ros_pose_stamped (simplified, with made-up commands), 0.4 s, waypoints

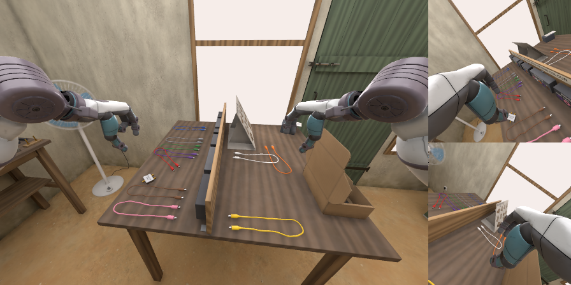R 662 -267 1164, 25 5 -97, 95 16 25, 65, tips 21 15 153, 30 101 154, 6 100 155. L 657 274 1165, 25 -4 -97, -95 16 -25, 31, tips 21 -23 153, 21 -93 155, 9 -54 93. Base. Head 0 31. Camera 226 1 1413, 85 0 -52, 0 -100 0
right_pose: {position: {x: 0.6617, y: -0.2669, z: 1.1641}, orientation: {x: 0.639, y: 0.759, z: 0.097, w: 0.080}}
right_gripper: {position: 0.0649}
right_thumb: {thumb_x: 0.0211, thumb_y: 0.0151, thumb_z: 0.1533}
right_index: {index_x: 0.0299, index_y: 0.1009, index_z: 0.1545}
right_middle: {middle_x: 0.0057, middle_y: 0.1000, middle_z: 0.1545}
left_pose: {position: {x: 0.6574, y: 0.2744, z: 1.1648}, orientation: {x: -0.639, y: 0.759, z: -0.097, w: 0.081}}
left_gripper: {position: 0.0307}
left_thumb: {thumb_x: 0.0210, thumb_y: -0.0226, thumb_z: 0.1535}
left_index: {index_x: 0.0215, index_y: -0.0934, index_z: 0.1546}
left_middle: {middle_x: 0.0088, middle_y: -0.0541, middle_z: 0.0927}
base: {forward: 0.0000, left: 0.0000, turn_left: 0.000}
head: {pan: 0.000, tilt: 0.549}

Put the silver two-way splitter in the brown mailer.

right_pose: {position: {x: 0.6616, y: -0.2674, z: 1.1639}, orientation: {x: 0.639, y: 0.759, z: 0.097, w: 0.080}}
right_gripper: {position: 0.0652}
right_thumb: {thumb_x: 0.0210, thumb_y: 0.0153, thumb_z: 0.1533}
right_index: {index_x: 0.0299, index_y: 0.1011, index_z: 0.1546}
right_middle: {middle_x: 0.0056, middle_y: 0.1003, middle_z: 0.1546}
left_pose: {position: {x: 0.6573, y: 0.2739, z: 1.1649}, orientation: {x: -0.639, y: 0.759, z: -0.097, w: 0.081}}
left_gripper: {position: 0.0304}
left_thumb: {thumb_x: 0.0210, thumb_y: -0.0228, thumb_z: 0.1535}
left_index: {index_x: 0.0212, index_y: -0.0930, index_z: 0.1546}
left_middle: {middle_x: 0.0088, middle_y: -0.0541, middle_z: 0.0928}
base: {forward: 0.0229, left: 0.0508, turn_left: -0.046}
